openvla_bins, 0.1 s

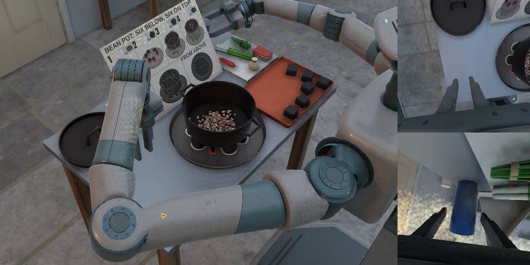R 6 -404 1665, -91 41 1, 31 71 -64, 93. L -147 48 1114, 0 67 74, 67 -55 50, 29. Base. Camera 1040, 0 -67 -74

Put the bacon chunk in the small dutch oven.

143 122 127 131 128 124 184 128 128 128 128 128 128 59 128 128 128
